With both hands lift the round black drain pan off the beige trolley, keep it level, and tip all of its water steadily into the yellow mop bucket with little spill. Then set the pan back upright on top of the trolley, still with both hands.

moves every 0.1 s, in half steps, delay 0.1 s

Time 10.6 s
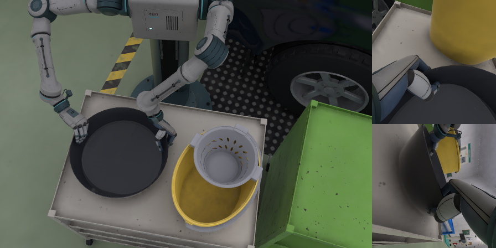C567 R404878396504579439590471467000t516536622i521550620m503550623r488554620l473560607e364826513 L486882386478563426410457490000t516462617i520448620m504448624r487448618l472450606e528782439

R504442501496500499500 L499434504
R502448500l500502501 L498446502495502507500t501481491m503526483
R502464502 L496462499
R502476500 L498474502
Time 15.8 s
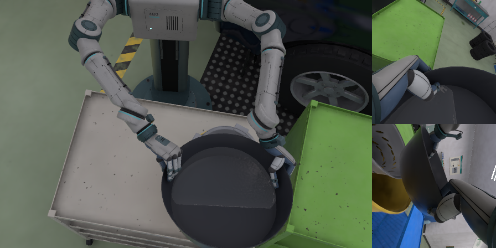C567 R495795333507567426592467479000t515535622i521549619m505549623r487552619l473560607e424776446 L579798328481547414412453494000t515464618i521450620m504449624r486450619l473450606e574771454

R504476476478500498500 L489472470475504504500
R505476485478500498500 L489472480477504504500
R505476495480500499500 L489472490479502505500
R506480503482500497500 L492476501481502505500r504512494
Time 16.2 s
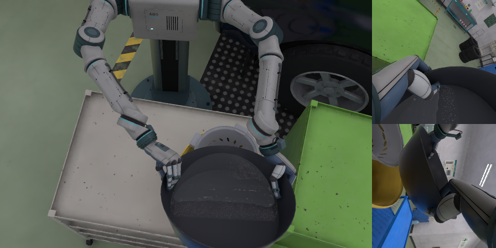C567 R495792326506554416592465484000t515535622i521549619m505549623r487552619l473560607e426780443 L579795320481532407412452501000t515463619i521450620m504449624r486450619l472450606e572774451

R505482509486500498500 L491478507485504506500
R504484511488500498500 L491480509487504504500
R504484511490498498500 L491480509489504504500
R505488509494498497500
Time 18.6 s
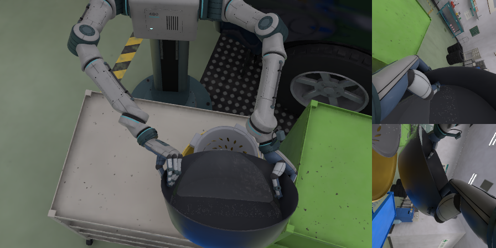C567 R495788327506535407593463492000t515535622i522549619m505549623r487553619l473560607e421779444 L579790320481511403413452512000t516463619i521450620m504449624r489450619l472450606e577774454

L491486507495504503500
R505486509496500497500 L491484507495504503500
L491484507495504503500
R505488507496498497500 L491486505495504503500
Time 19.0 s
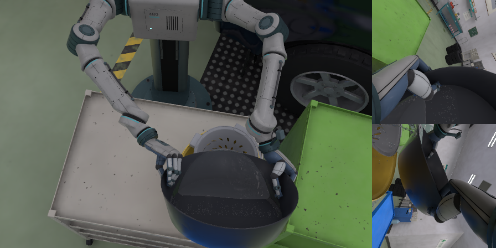C567 R495788327506533406593463493000t515535622i522549619m505549623r487553619l473560607e421779445 L579790320481509402413452513000t516463619i521450620m504449624r489450619l472450606e577774455

R505490507 L491488505496504501500
R505490507498500498500 L491488507496504501500i498522488r501512493
R505490509496500499500 L493486507493504503500
R507488509
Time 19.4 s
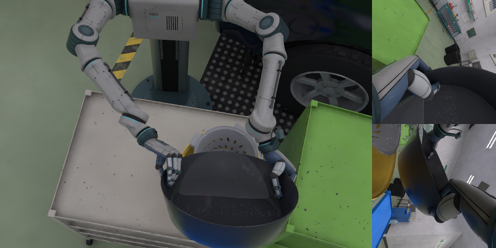C567 R495787327505531405593463493000t515535622i522549619m505549623r487553619l473560607e421779445 L579790320481507402413453514000t516463619i521450620m504449624r489450619l472450606e578774455

R505490507496498497500 L491486507495504503500
R503490507496498497500 L491486505495504503500
R503490507496500497500 L491486505495504503500
R505488507496500497500 L491488507493504503500
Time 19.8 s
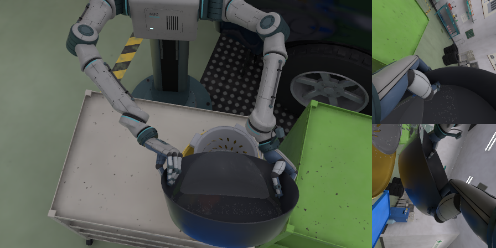C567 R495787327506528404593463495000t515535622i522549619m505549623r487553619l473560607e420779445 L579789320481504402413453515000t516463619i521450620m504449624r489450619l472450606e578774455

R507490509496498497500
R507490509496498497500 L493488507495504503500
R505490507496500497500 L491486505493504503500
R505490507496500499500 L491486505
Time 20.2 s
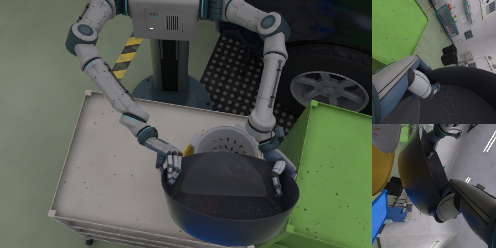C567 R495786327506526404593463496000t515535622i522549619m505549623r487553619l473560607e420779445 L579789321481502402413453516000t516463619i521450620m504449624r489450618l472450606e579774456

R505492509496498499500 L491488507493504503500
R505490509494498497500
L491488505494504501500
R505490507496500497500 L491486505493504503500
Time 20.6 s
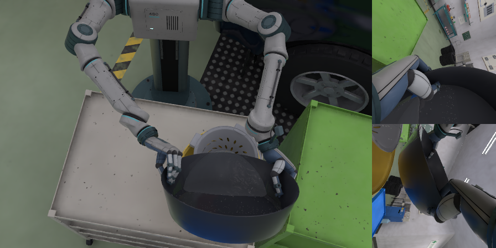C567 R495786328506522403593463497000t515535622i522549619m505549623r487553619l473560607e419779445 L579788321481499402413453517000t516463619i521450620m504449624r489450618l472450606e579774456

R507490509494500499500 L493488507493504503500
R507490509494498499500 L493488507493506503500
R507492509496498497500 L493488507493506503500
R505492507496498497500e504492503 L491488505491504503500
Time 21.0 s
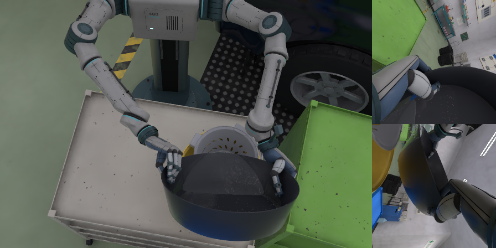C567 R495786328505519402593463498000t515535622i522549619m505549623r487553619l473560607e419778445 L579788321481495402413454519000t516463619i521450620m504449624r489450618l472450606e580775456

R505490507494500499500e504492503 L491488507
R505490509494500499500e500498500 L491490507493504503500
R504494511494498497500 L491488507491504503500
R505492509494498497500 L491490507491506503500
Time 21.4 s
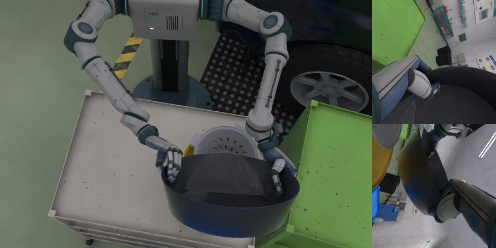C567 R495785329505515401593464499000t515535622i522549619m505549623r487553619l473560607e419777446 L579787322481491402413455521000t516463619i521450620m504449624r489450618l472450606e581775457

R505492509494498497500 L493490507491506503500
R507492509494498499500 L493490507491504503500
R507494509494500499500 L493490507492504501500t504471485r501511494
R505494509492500499500 L491490507490504500500
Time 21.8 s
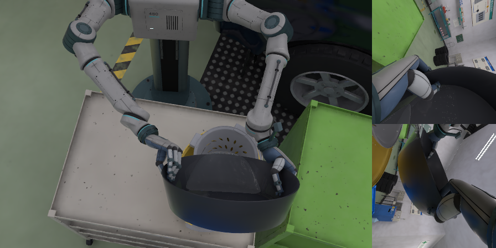C567 R495785330506511401593464502000t515535622i522549619m505549623r487553619l473560607e418778446 L579786322481486403414455523000t516463619i521450620m504449624r489450618l472450606e582776457

R505492509492498499500 L491490509489506502500
R504494511492498499500 L491490509489506502500
R506494511492498499500 L492490509489504502500r499512493
R506494511492498499500 L492492509489504502500
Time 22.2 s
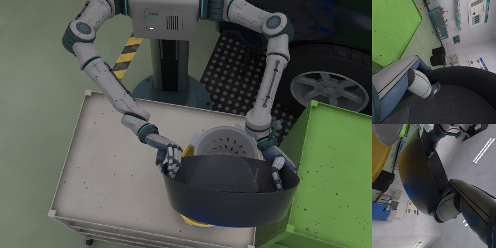C567 R495784331505505400593464503000t515535622i522549619m505549623r487553619l473560607e418777446 L579786323481481404413457526000t516463619i521450620m504449624r491450618l472450606e584777458

R506496511492498499500t506545470r502492496 L492492509489506502500
R504496511490500498500 L490490511488506502500
R506492513490500498500 L492486511488504502500m503529479r498510494
R506488513490498498500 L492484511488506502500
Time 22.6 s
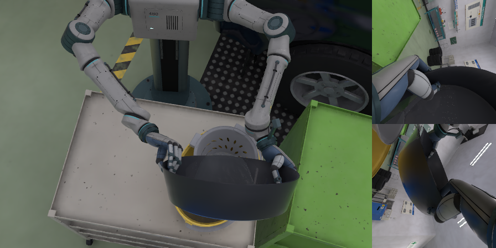C567 R495784332505498400593465506000t515535622i522549619m505549623r488553619l473560607e417778446 L579785325481474405414459528000t516463619i521450620m504449624r491450618l472450606e585779458

R506486513488498498500r501493497 L492482511486506502500
R506486513488498498500 L492482513486506502500t504472486r501506497
R506484513488498500500 L492482513484506501500
R506484515486498500500 L492480513483504503500
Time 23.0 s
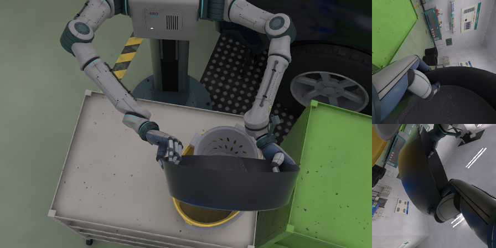C567 R495782334505490401593465509000t515535622i522549619m505549623r488553619l473560607e416778446 L579783326481467408414461532000t516463619i521450620m504449624r487450617l472450606e587780459

R505482517484498499500 L492480515483506503500
R505484517484498499500 L492478515482506501500
R505482519482498499500 L491478517480506501500
R505482519482498499500 L493478519478506500500
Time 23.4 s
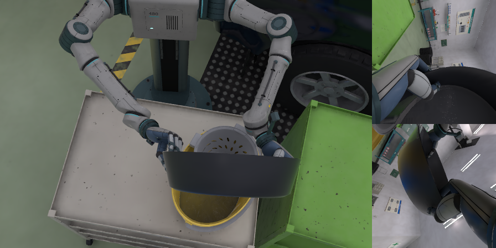C567 R496779337506478403594467513000t515535622i522549619m505549623r488553619l473560607e415778446 L579779329482456412414464536000t516463619i521450620m504449624r488450618l472450606e588782460

R507484519482498501500 L493478521478504500500
R507484521480498501500 L493478521477506502500
R506482523480498499500 L493476521477506502500
R506478523480498499500 L492474523478506500500
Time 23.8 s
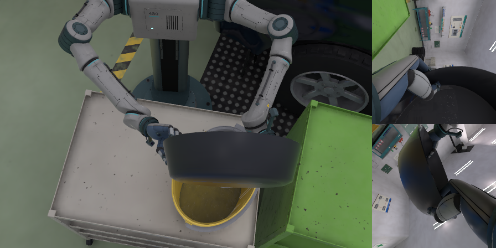C567 R496775341506465407594470517000t515535622i522549619m505549623r488553619l473560607e414779446 L579775333482444419414469541000t516463619i521450620m504449624r488450618l472450606e590783460

R506478523480498501500 L492474523478506500500
R506480525480498501500 L492476523478506500500
R506484525482498501500 L492480525478506498500
R506486523482498501500i498485492m501484490r501493497 L492482525478504498500
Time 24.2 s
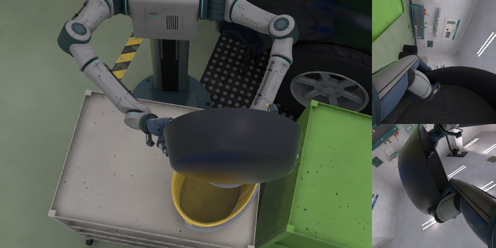C567 R496771346506451413594474522000t515535622i522549619m505549623r488553619l473560607e414779446 L580770338482432428415474545000t516463619i521450620m504449624r488450618l472450606e591784461

R506488523480498501500 L494484523478504500500
R506490523482498499500 L492488523478506500500
R505492521486498500500 L493492521482506499500
R505494517488498500500 L493492517486506498500
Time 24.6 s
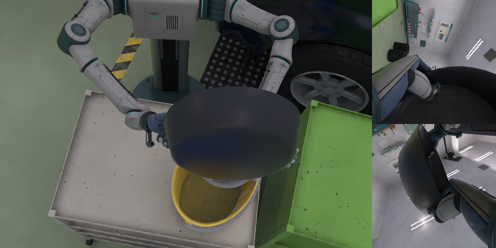C567 R496769351507440421594478525000t515535622i521549619m504549623r488553619l473560607e413780446 L580767343483422439415481548000t516463619i521450620m504449624r488450618l472450606e591785461

R506496511 L492494511490506498500
hold
hold
hold
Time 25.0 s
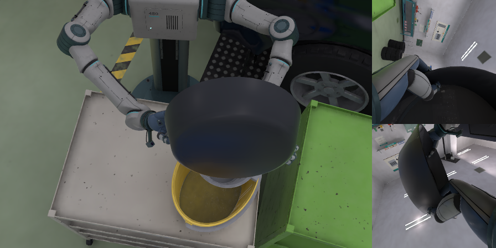C567 R496768353507435424594479526000t515535622i521549619m504549623r488553619l473560607e413780446 L580767345483419444415483549000t516463619i521450620m504449624r488450618l472450606e591786461

hold
R506496503500498500500
hold
hold
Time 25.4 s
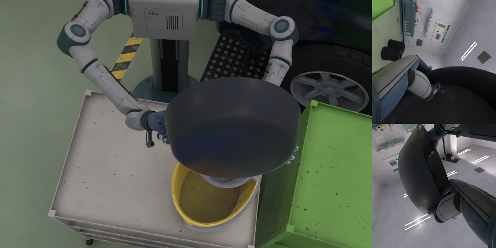C567 R496768353507435424594479526000t515535622i521549619m504549623r488553619l473560607e413780446 L580766345483419444415483549000t516463619i521450620m504449624r488450618l472450606e591786461

R505498497504498499500 L492498499503504496500
R503498492508498499500 L491498492507504497500
R502500486516498499500 L490502484512506498500r501505497
R501504480523496498500 L489506478521506497500
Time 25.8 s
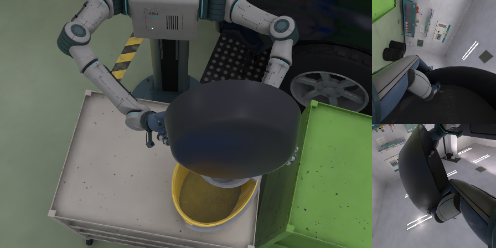C567 R496769352506437423594479525000t515535622i521549619m504549623r488553619l473560607e413780446 L580767344483421441414482548000t516463619i521450620m504449624r488450618l472450606e591786461

R498512473529496499500 L486516473527504496500
R495518469535498498500e497492506 L482524471533504495500
R491522470537498498500e493494507 L477528470535506496500
R486524473539498498500 L472530473535506498500
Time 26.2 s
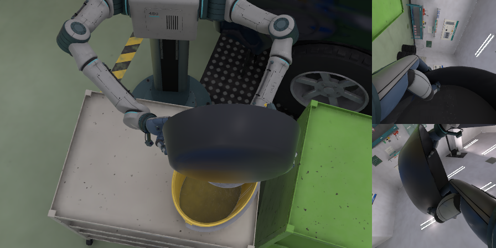C567 R495772345506454411594473520000t515535622i521549619m504550623r488553619l473560607e413779447 L578771337483435426414473544000t516463619i521450620m504449624r488450617l472450606e590784461

R481526477539498496500 L469532477537504498500
R479526480539498496500 L467532480537504498500
R476528484539498498500 L462530486535506498500
R473526490539498498500 L459530489535506498500i498521489r500504498
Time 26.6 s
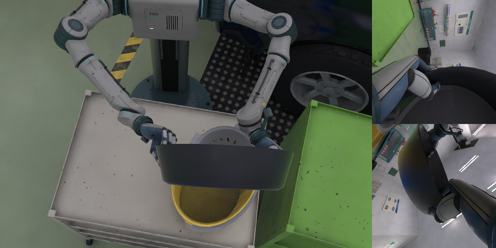C567 R490779339505480402594467512000t515535622i521549619m504550623r488553619l473560607e411776449 L574780331482458411414463535000t516463619i521450620m504449624r488450617l472450606e588781460

R468514495537498496500 L456518495535506498500
R465504501537498496500 L453508503535506498500
R462500510539498496500 L448502510535504498500
R459502518539500496500 L444504519535504498500
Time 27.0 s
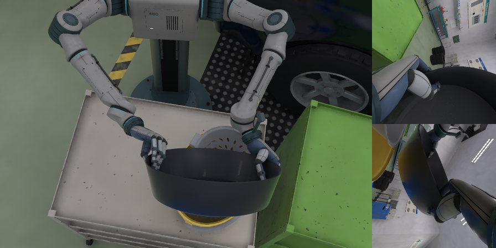C567 R482785337505508400593464502000t515535622i521549619m504550623r488553619l473560607e406773452 L566786329481484403414456525000t516463619i521450620m504449624r488449617l472450606e583775459

R455506525537500496500 L441508527536506500500
R454508533537500496500 L440512531536506500500r500503499
R453510539537500496500t507545469i499486493r500494497 L439514537535506499500
R450514545539500496500 L436514544535506499500
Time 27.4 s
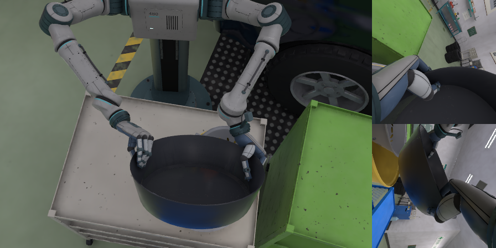C567 R472788341505534406592463491000t515535622i521549619m504549623r488553619l473560607e398770459 L556790334480512403413452512000t516463619i521450620m504449624r488449617l472450606e578767460

R448516558537500496500 L436516559535504499500
R449518575535500496500 L436518573533504499500
R448518585535500498500 L434518585531506499500
R446516586533502497500 L434516585528504501500
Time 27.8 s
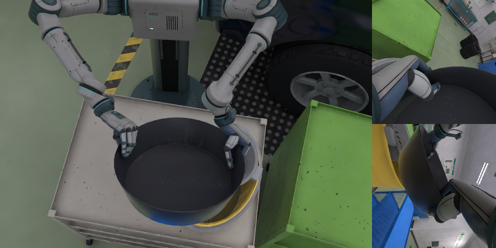C567 R460793353505558419592465480000t515535622i520550619m504550623r487553619l473560607e388769469 L543796346479537410413452500000t516463619i521450620m504449624r487449618l472450606e574761462

R441518580529502497500 L429516578526504500500
R434520572527502496500 L422516570524504500500
R424518567525502496500 L413516563522504500500
R419512562521502497500 L406510558516504501500
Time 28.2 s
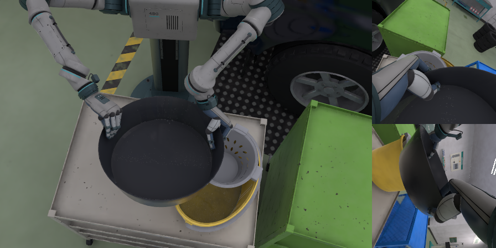C567 R446798371504574433591469472000t515536622i520550619m504550623r487553619l473560607e378771482 L529801363478556420412454492000t516463619i521450620m504449624r487449618l472450606e569756465

R415506559512502498500 L402504553510504502500
R416502557507502497500e454568557 L403502551504504503500
R414508555504502499500e458590550 L403508551
R414520553e466600545 L403518549499504504500
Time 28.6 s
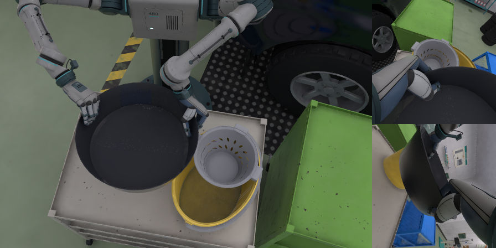C567 R427800384504580440590470467000t515535622i520550619m504549623r487553618l473560607e367782495 L510804374477563426411456489000t516463619i521450620m504449624r487449618l472450606e559752463

R424542546e475602545 L412538545
R435562538500502498500 L425560539
R453582527 L445580530
R471594518 L462592520
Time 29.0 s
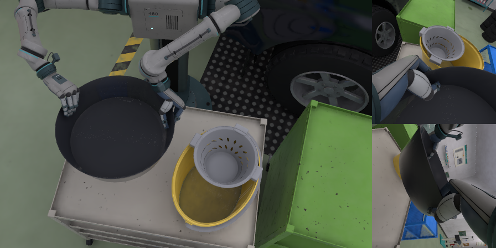C567 R409809394504580440589470466000t515536622i520550619m504550623r487553618l473560607e362804506 L492813383476564427411456490000t516463619i521450620m504449624r487449618l472450606e548752460

R486602510 L478600513497502504500
R497606506i499485493m502483489r502495498 L487604508
R502606502 L493604505
R504606503 L495604503
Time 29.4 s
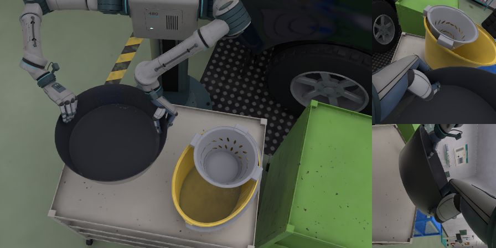C567 R404831396504580440589471466000t515536622i521550619m504550623r487553619l473560607e362815513 L487835386477564426411456490000t516463619i521450620m504449624r487449618l472450606e543759452

R504604501 L495602503
R504606501e502512502 L495602503
R504604501e501508494 L495602503
R506602501e500502488 L495600503
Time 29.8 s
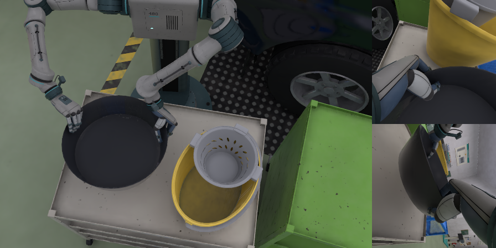C567 R404854396504580440589471466000t515536622i522550620m504550623r488553619l473560607e363818514 L487858386477564426411456490000t516463619i521450620m504449624r487449618l472450606e538769444

R504590501 L495588503
R504574501 L495574503
R504558503 L495556503
R502542502e505526497 L495540503
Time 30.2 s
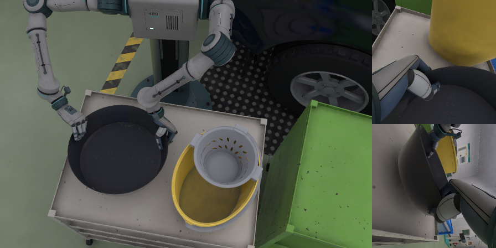C567 R404874396504580441590471466000t515536622i521550620m504550623r488554619l473560607e362817511 L487878386477564426411456490000t516463619i521450620m504449624r487449618l472450606e532781438

R502530502 L496528501
R504522503 L495520503t503472486r501502499
R504520503
L496512501
